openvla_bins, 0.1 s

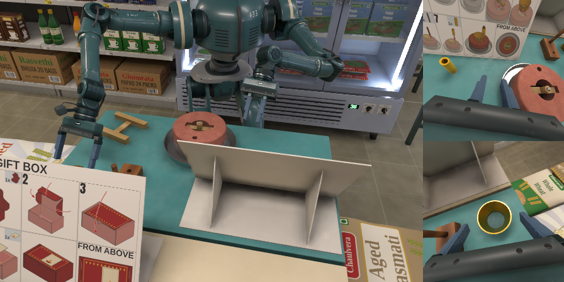R -404 55 956, -23 97 -2, -94 -22 26, 110. L 128 -73 1022, -27 96 -7, -93 -24 29, 30. Base. Camera 722, 0 -79 -62

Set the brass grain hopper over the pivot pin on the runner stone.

127 128 128 127 129 130 255 138 131 125 128 128 128 70 128 128 128
